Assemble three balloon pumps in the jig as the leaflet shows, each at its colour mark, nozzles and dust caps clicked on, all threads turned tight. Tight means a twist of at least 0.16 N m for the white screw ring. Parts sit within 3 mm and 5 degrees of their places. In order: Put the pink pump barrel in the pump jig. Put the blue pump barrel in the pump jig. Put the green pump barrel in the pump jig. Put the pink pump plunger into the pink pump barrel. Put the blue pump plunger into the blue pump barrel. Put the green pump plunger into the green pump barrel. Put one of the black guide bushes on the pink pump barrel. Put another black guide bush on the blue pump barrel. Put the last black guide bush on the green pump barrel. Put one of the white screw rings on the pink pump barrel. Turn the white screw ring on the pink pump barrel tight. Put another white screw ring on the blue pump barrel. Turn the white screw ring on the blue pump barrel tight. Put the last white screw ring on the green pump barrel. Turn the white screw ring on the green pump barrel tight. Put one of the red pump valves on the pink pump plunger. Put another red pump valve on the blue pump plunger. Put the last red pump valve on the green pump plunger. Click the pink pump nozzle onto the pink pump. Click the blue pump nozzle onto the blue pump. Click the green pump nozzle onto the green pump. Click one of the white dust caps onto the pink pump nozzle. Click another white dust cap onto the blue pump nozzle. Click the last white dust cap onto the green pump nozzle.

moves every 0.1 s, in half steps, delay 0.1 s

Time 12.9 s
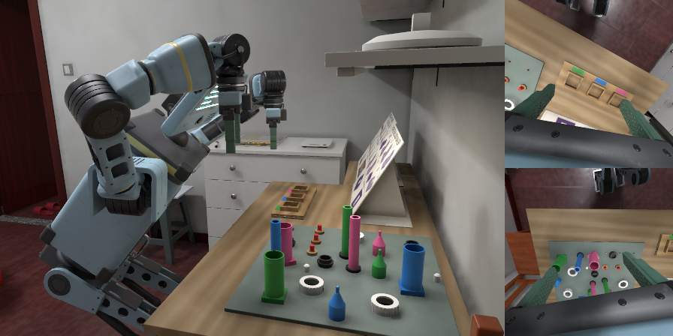C514 R487544476501600500504500600110e425516438 L514565581500600500504500600110e487537648

hold
R500496500 L500496500
R498486501e494484502 L498486501e509506496
R496472501e491468504 L498472501e514504492
R496460501499500498500e490456506 L498460501e512490491
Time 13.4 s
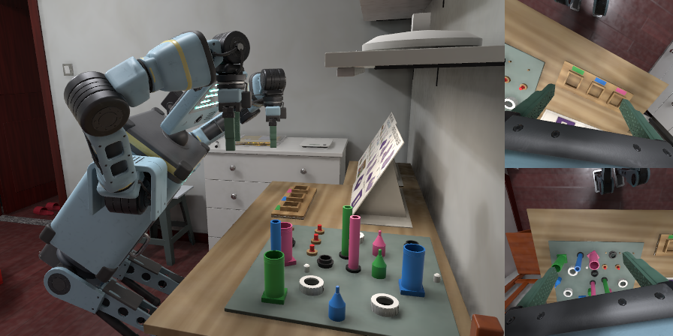C514 R486542476501600500504499600110e425514438 L513562581500600500504500600110e487538648

R497454499e492452507 L497452499e506480489
R499448498e493450509 L499448498499500498500e500468489
R502454499e495452508 L500454500e495462493
R500456500e497454508 L501456502e492460497
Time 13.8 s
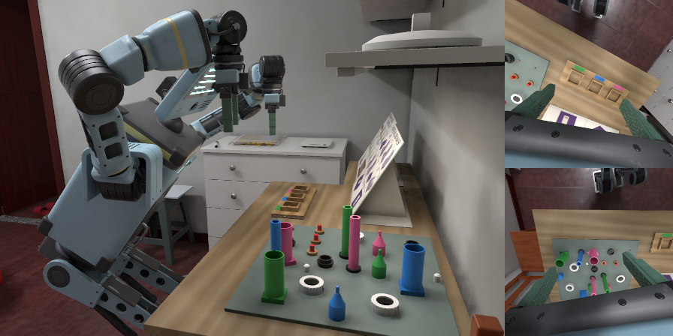C514 R486531476501600500504500600110e423504440 L513551581500600500504500600110e489533645

R500460500e495458504 L500462500e492460497
R500462500e497458503 L500462500e492460497
R502460499e498458505 L500460500e494458496
R502458499e498458505 L500458500e494458496
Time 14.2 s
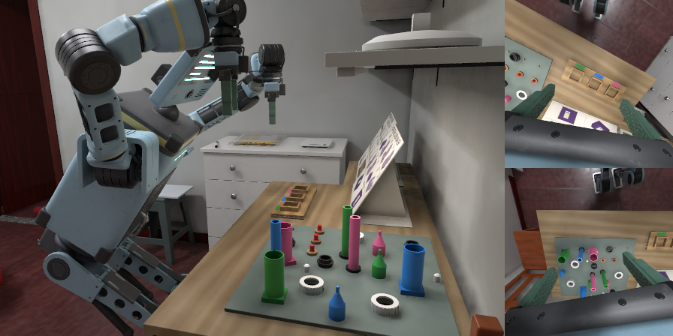C514 R486522476501600500504500600110e422495441 L513542581500600500504500600110e487525645

R501460502e498458505 L502460499e494458496
R501462502e497458503 L502462499e494458496
R500460500e497458503 L500462500e495458498
R502458499e498458505 L500458500e492456497
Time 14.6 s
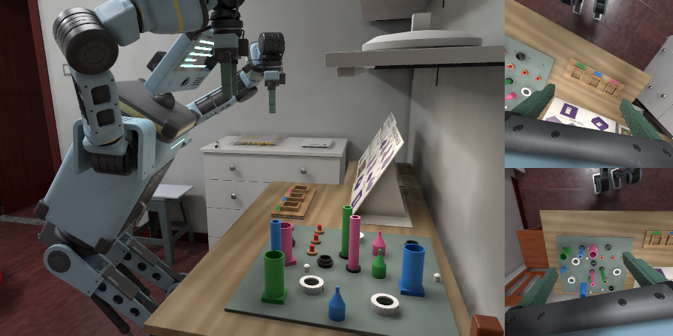C514 R486513476501600500504500600110e422485442 L513534581500600500504500600110e486516644

R502460499e500460504 L500458500e494458496
R502462499e499460503 L503462501e494462496
R502466499e498460501 L503468501501500502500e496464500
R502480499e499468498 L502480499e498470501
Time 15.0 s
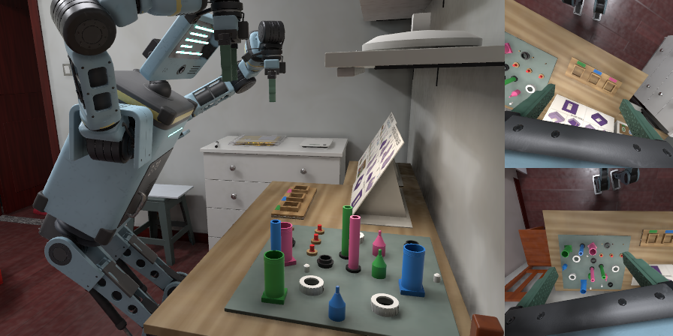C514 R486505476501600500504500600110e421476443 L513525581500600500504500600110e484507643

R502494499501500502500
hold
hold
hold
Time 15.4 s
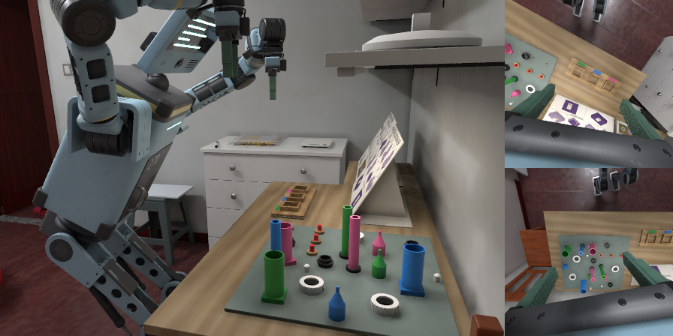C514 R487503476500600501504499600110e422472443 L514524581499600501504499600110e484503643

hold
hold
B500499505
B500498516
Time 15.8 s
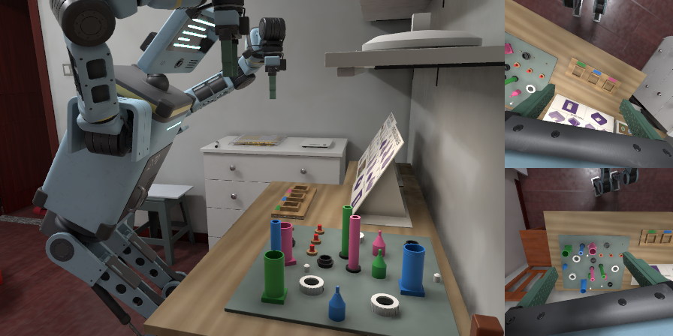C514 R487503476501600501504499600110e421472443 L513524581500600500504500600110e484503643

B500496529
B501494541
B501492551
B501491560
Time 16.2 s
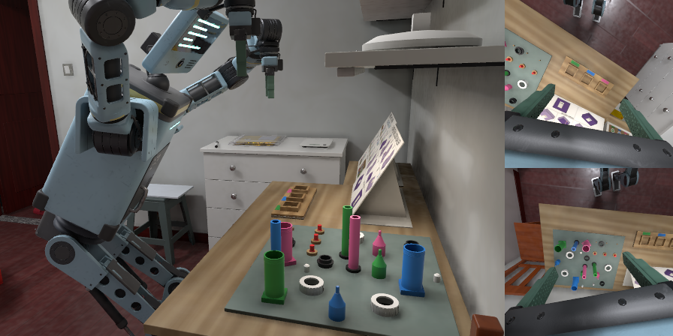C514 R494503484501600501494499600110e430472444 L511523591500600500494500600110e477503649

B502491567
B502490572
B502489575
B501489577
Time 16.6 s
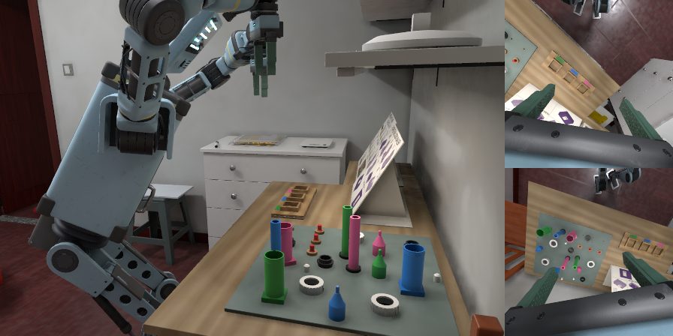C514 R508503503500600501473500596110e452472450 L502524611500600500473500596110e458503660

B501489576
B502490573
B502491568
B501491561
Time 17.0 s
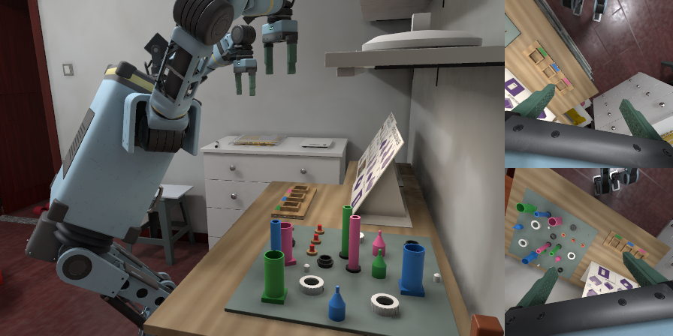C514 R517503525500600501452499588110e476472462 L487523629500600500452500588110e433503667

B501492553
B501494543
B501496531
B500497519
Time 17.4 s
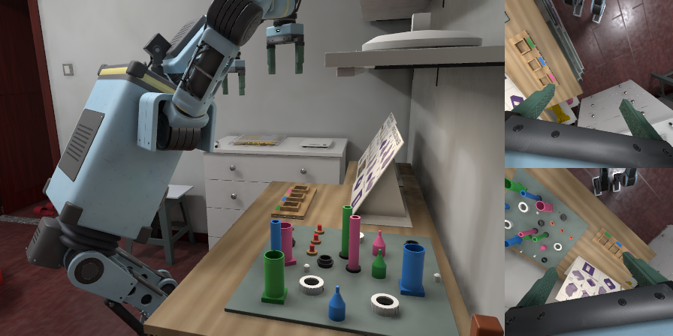C514 R521503541500600501440499580110e491472474 L476523640500600500440500580110e415503669

hold
hold
hold
hold
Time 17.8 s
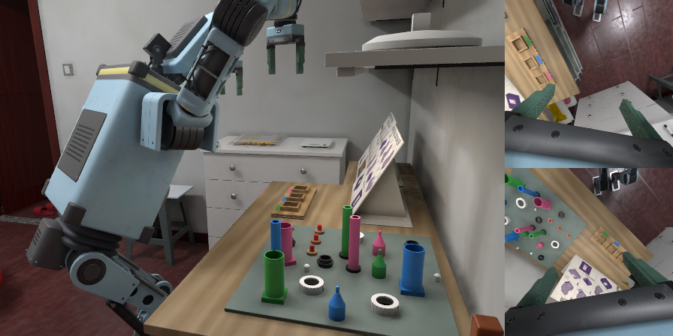C514 R521503544500600501438499579110e493472476 L474523641499600500438500579110e411503669

R499502498500500500460
R498514484500500500460
R497528465500500500460
R496548446500500500465
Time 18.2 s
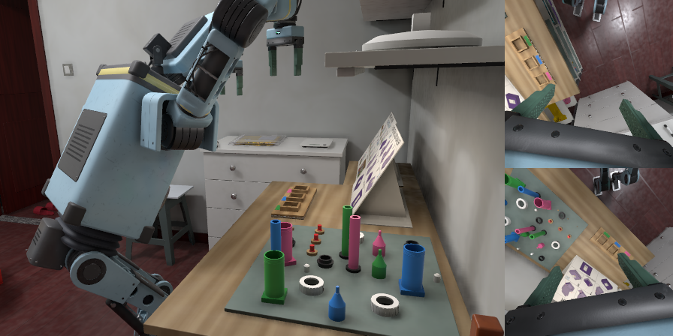C514 R521505541500600501438500579088e493473474 L474523641499600500438500579110e411503669

R494566434
R492574430
R492574428
R493574426
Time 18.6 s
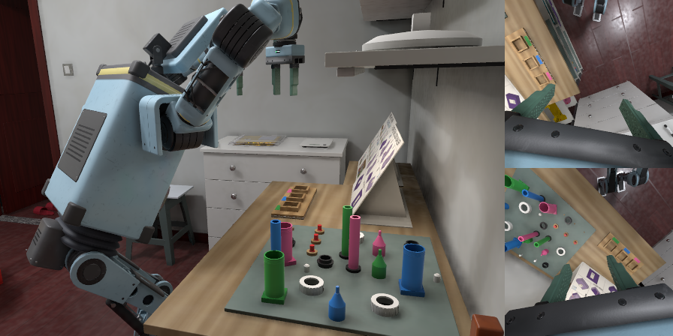C514 R520520527500600501438499579060e495484459 L474523641499600500438500579110e411503669

R493574426e507596429
R492572430e503600437
R494568434e515620449
R496550450e522614468
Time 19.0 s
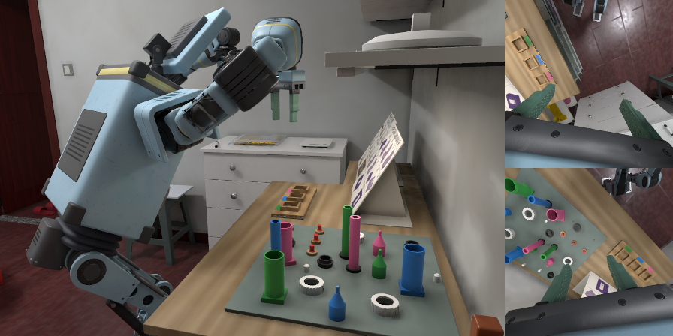C514 R519536512500600501438499579060e497505444 L474523641499600500438500579110e411503669

R497530471e521582488
R498518479e505544492
R497518480e487516488
R497518480e471498479
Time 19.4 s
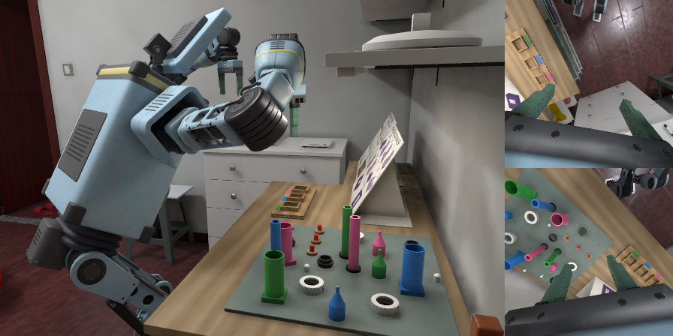C514 R519542505500600501438499578060e501524440 L474523641499600500438500578110e411503669

R498518479e461486476
R499518481
R498522477
R496538461e414460465
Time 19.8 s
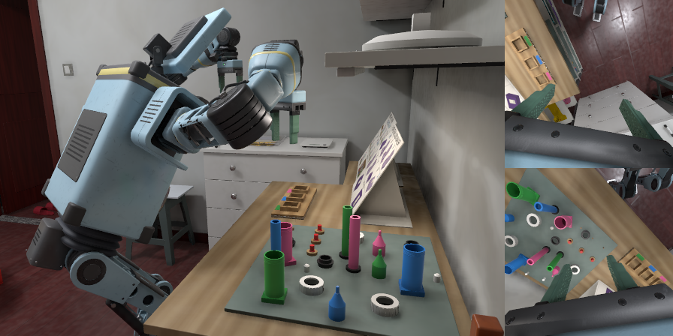C514 R518547501500600501438500578060e493522435 L474523641499600500438500578110e411503669

R494556440
R494566427
R493572426
R493576432
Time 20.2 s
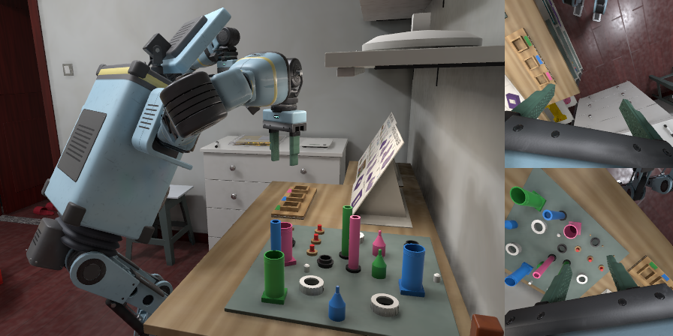C514 R517559488500600501438500579060e473515428 L474523641499600500438500579110e411503669

R493582438
R495588453e459508492
R496594467e481512495
R500582483
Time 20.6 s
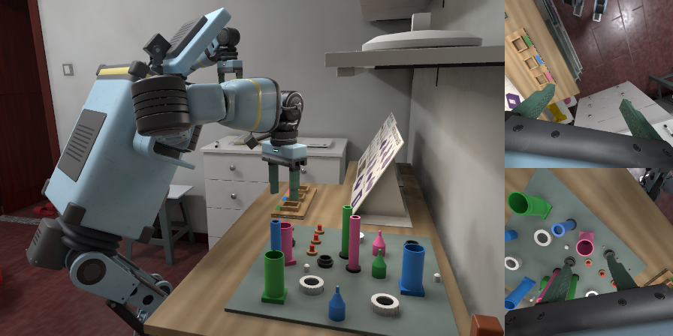C514 R516578476500600501438500579060e459516425 L474523641499600500438500579110e411503669

R500562494
R497536499
hold
R500500500
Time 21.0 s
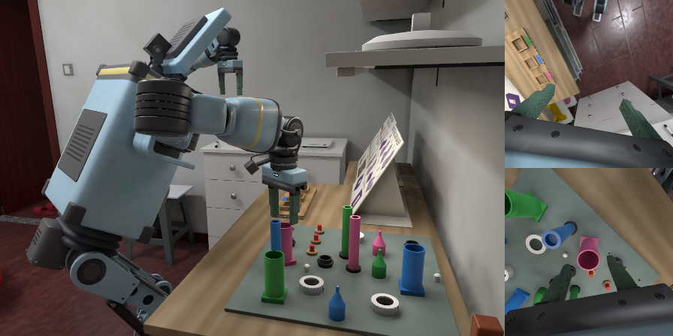C514 R516590475500600501438500579060e460517424 L474523641499600500438500578110e411503669

hold
R500502500
R500514500
R500532500
R500544500
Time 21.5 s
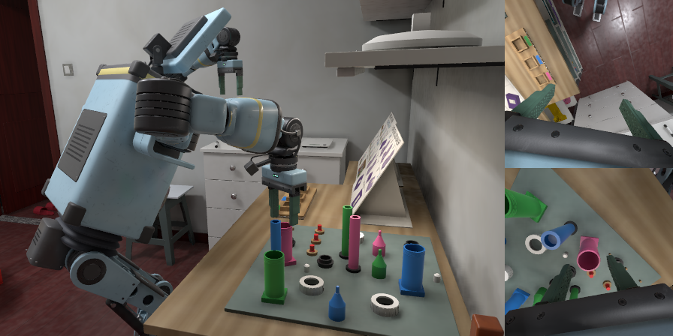C514 R516591475500600500438500579060e460516425 L474523641499600500438500579110e411503669

R500548500e515510499
R500542500502500499500e513514499
R500532500
R500516500
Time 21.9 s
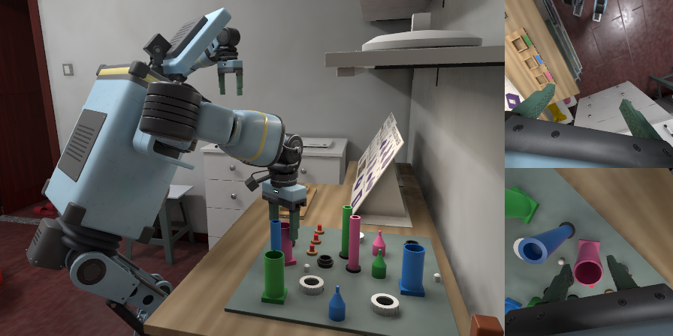C514 R516600475500600501438500579060e463518425 L474523641499600500438500578110e411503669

R500506500
hold
R500500500500500500460
R500500500500500500460
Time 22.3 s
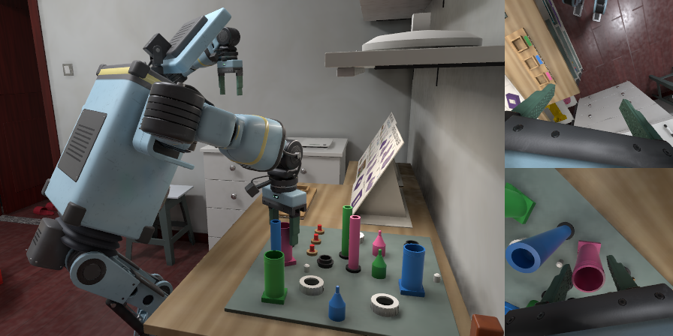C514 R516603475501600501438499579060e464519425 L474523641499600500438500579110e411503669

R500500500500500500460
R500500500500500500460
R500500500500500500490
R500500500500500500490
R500500500500500500490
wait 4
R504478509
